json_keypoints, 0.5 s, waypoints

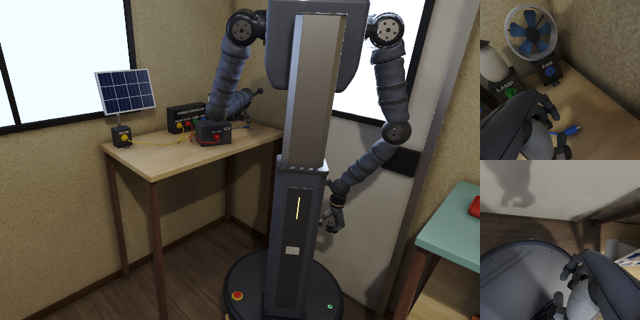R 101 -151 513, -19 60 -78, 22 -74 -63, 10, tips 17 29 106, 17 65 108, 7 43 74, -10 41 66, -22 39 59. L 573 248 834, 23 -25 -94, -74 -67 0, 10, tips 17 -29 107, 17 -65 108, 6 -43 74, -10 -40 66, -21 -39 59. Base. Camera -1041 112 1319, 91 9 -40, 11 -99 3
{"right": {"points": [123.1, -223.2, 606.2, 97.3, -139.7, 522.6, 103.9, -162.0, 503.6], "thumb": [16.9, 29.3, 105.8], "index": [17.4, 65.2, 108.0], "middle": [6.6, 43.4, 74.0], "ring": [-10.0, 40.7, 66.1], "little": [-21.6, 38.6, 59.3]}, "left": {"points": [545.0, 278.9, 946.4, 562.0, 238.4, 833.7, 584.3, 258.5, 833.9], "thumb": [17.1, -29.0, 106.5], "index": [17.4, -65.0, 107.9], "middle": [6.3, -43.0, 74.1], "ring": [-10.0, -39.9, 65.7], "little": [-21.1, -38.9, 59.5]}, "base": [0.0, 0.0, 0.000]}

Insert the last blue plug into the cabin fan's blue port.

{"right": {"points": [124.2, -223.1, 607.0, 98.0, -139.6, 523.5, 104.7, -162.5, 504.2], "thumb": [16.3, 29.2, 106.1], "index": [17.0, 66.3, 108.1], "middle": [6.6, 43.5, 74.2], "ring": [-10.1, 40.9, 65.6], "little": [-20.9, 38.5, 59.3]}, "left": {"points": [553.6, 273.8, 908.4, 570.5, 233.2, 795.7, 593.1, 253.6, 795.9], "thumb": [17.1, -28.4, 107.0], "index": [17.4, -64.7, 107.9], "middle": [6.3, -43.2, 73.5], "ring": [-10.1, -39.8, 65.8], "little": [-21.6, -38.9, 59.8]}}
